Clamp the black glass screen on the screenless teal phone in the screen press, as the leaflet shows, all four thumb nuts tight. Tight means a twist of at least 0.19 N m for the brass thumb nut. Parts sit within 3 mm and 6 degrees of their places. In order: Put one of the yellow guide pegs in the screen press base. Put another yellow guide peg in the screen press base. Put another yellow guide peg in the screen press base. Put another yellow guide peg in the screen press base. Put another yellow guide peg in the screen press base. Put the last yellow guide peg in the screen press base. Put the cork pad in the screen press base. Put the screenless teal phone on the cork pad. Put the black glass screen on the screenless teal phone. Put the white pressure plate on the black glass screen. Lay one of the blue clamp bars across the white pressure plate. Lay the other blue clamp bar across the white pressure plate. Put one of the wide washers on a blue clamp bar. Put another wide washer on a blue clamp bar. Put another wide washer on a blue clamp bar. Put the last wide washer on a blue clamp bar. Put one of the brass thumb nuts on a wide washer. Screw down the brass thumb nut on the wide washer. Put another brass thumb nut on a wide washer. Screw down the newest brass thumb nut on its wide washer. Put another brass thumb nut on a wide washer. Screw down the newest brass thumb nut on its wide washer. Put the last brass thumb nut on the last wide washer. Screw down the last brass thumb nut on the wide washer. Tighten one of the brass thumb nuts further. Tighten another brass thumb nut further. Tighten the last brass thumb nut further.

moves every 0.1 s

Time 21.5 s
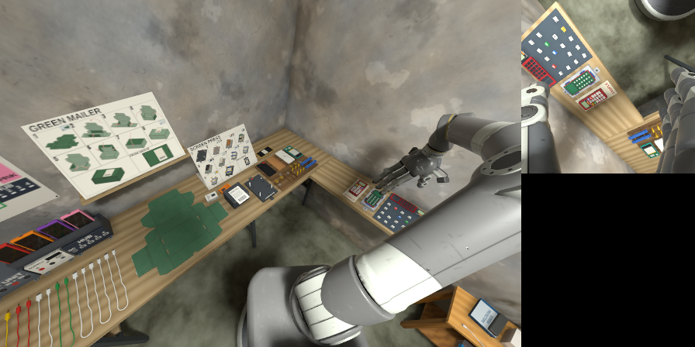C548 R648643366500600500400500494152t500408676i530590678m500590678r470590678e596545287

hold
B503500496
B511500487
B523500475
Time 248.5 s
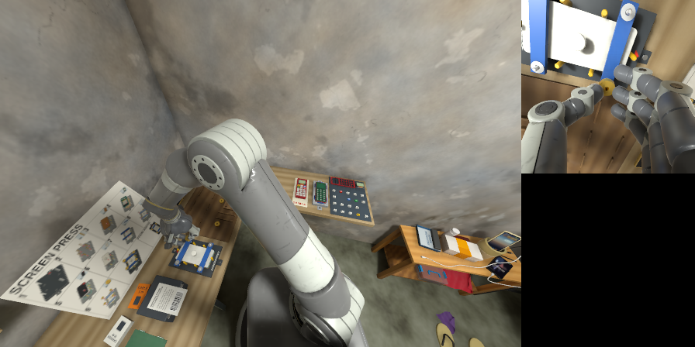C548 R418685325496600500401496489011t500482676i530516678m500516678r470516678e488546303

R500500500500448500500
R500501499500448500500
R500500500500448500500
R501500500500448499500
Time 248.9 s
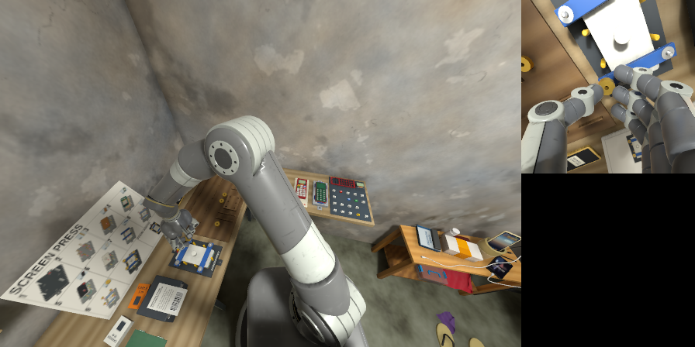C548 R418685325497600498439497421011t500482676i530516678m500516678r470516678e491549311

R501500500500448500500
R500500500500448500500t500503500i500499500m500499500r500498500
R501501500500448500500t500506500i500495500m500495500r500495500
R501501500500448500500r500495500
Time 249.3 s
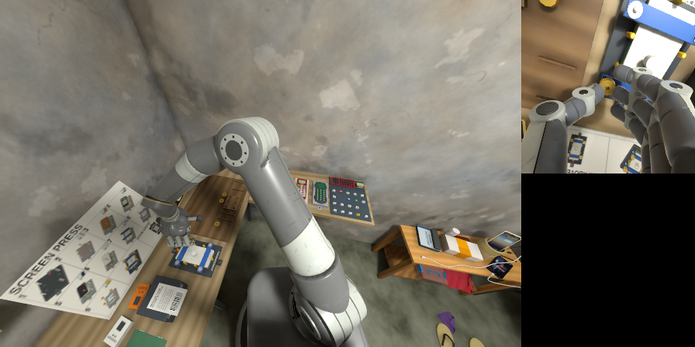C548 R418685325500600497516497401008t500484676i530515678m500515678r470514678e494553318

R500501500500455500500t500506500i500495500m500495500r500494500
R500501500500465500500t500506500i500495500m500499500r500494500
R501501500500478500500i500495500m500500499
Rt500503498i500500499m500497498r500499499
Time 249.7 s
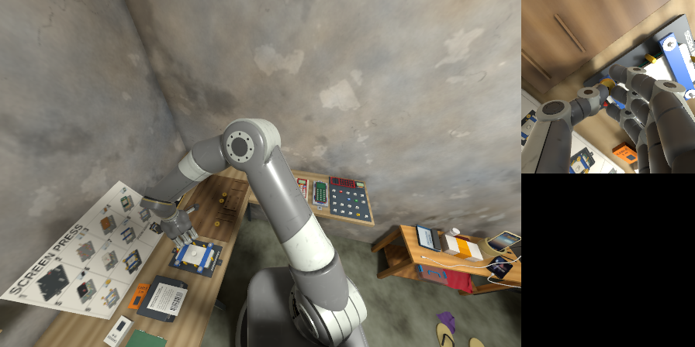C548 R418685325502600497563497423002t500488677i530509678m500514679r470508678e495556322

Rt500505497i500500499m500495498r500500499
R501501499500500499500t500507496i500500499m500493498r500499498
hold
hold
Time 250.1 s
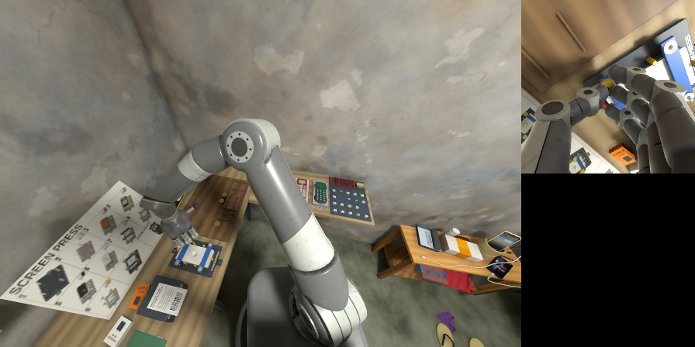C548 R418685325502600498566497425002t500488676i530508677m500514679r470506677e495556322

R501500499500508500500
R500501499500520500500
R500501499500534500500
R501500499500546500500
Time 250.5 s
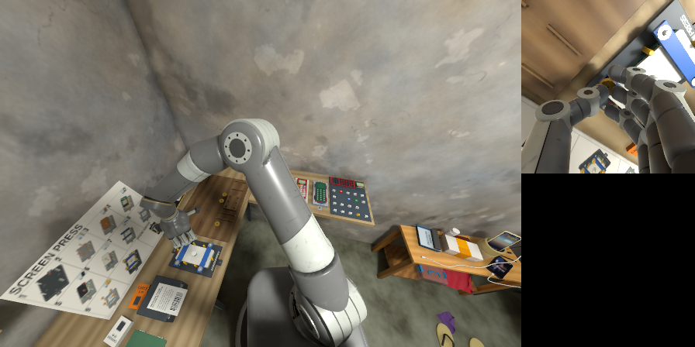C548 R418685325502600497550497413002t500489676i530508677m500514679r470506676e494555320

R501500499499551500500
R501500499499553500500
R501500499500553500500
R500500499500553500500
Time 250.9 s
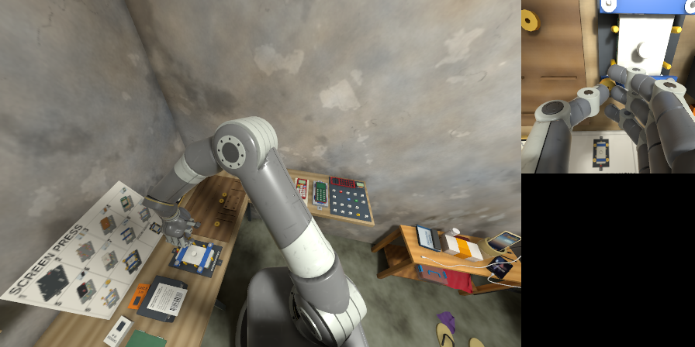C548 R418685325498600497465497406001t500489676i530508677m500514679r470506676e492551314

R500500499500553500500
R500500499500553500500
R499500499499553500500
R499500499499554500500e489494479
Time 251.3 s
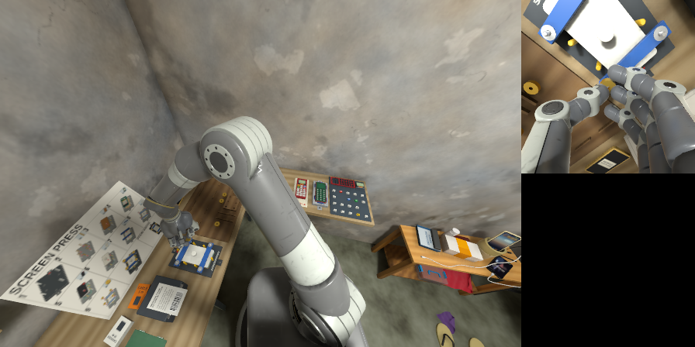C548 R418685325497600499408497461001t500489676i530508677m500513679r470506676e489548307

R499500499500554500500
R499500499501555500500
R499500500500555501500
R499500500500555501500
